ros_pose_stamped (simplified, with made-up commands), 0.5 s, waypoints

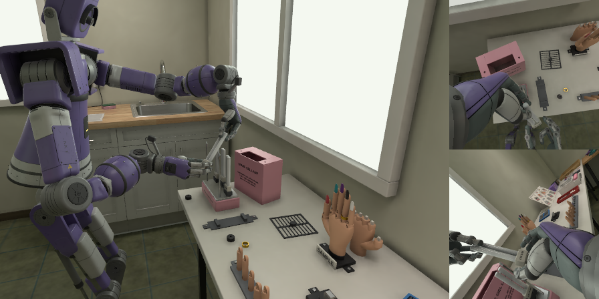R 439 -95 211, 89 41 -18, 42 -91 0, 48, tips 14 15 124, 24 78 125, 6 78 125, -10 40 65. L 516 -57 295, -49 -49 -72, -66 -32 68, 6, tips 15 -33 124, 24 -54 126, 6 -55 125, -10 -42 56. Base. Camera 348 -1075 607, 16 93 -33, 99 -16 0
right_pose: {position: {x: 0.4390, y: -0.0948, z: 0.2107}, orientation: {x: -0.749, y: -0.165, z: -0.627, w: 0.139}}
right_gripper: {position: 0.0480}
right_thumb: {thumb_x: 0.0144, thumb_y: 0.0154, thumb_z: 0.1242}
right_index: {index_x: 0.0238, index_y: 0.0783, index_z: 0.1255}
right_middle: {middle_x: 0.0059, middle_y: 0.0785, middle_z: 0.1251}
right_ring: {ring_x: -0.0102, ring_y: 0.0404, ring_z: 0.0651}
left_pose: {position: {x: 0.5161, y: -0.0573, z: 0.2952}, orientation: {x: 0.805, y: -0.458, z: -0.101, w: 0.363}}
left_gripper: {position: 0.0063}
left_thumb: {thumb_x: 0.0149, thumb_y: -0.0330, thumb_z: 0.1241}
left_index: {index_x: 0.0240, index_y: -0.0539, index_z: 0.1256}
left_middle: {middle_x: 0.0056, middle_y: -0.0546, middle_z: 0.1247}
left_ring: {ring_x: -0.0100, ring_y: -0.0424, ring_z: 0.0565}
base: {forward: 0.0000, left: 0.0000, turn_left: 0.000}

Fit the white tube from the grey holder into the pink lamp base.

right_pose: {position: {x: 0.4067, y: -0.1058, z: 0.2139}, orientation: {x: -0.752, y: -0.187, z: -0.619, w: 0.125}}
right_gripper: {position: 0.0481}
right_thumb: {thumb_x: 0.0145, thumb_y: 0.0153, thumb_z: 0.1242}
right_index: {index_x: 0.0237, index_y: 0.0776, index_z: 0.1255}
right_middle: {middle_x: 0.0059, middle_y: 0.0785, middle_z: 0.1250}
right_ring: {ring_x: -0.0102, ring_y: 0.0405, ring_z: 0.0654}
left_pose: {position: {x: 0.5161, y: -0.0573, z: 0.2953}, orientation: {x: 0.805, y: -0.458, z: -0.101, w: 0.363}}
left_gripper: {position: 0.0000}
left_thumb: {thumb_x: 0.0163, thumb_y: -0.0429, thumb_z: 0.1212}
left_index: {index_x: 0.0227, index_y: -0.0479, index_z: 0.1234}
left_middle: {middle_x: 0.0055, middle_y: -0.0511, middle_z: 0.1230}
left_ring: {ring_x: -0.0100, ring_y: -0.0421, ring_z: 0.0567}
base: {forward: 0.0000, left: 0.0001, turn_left: 0.000}
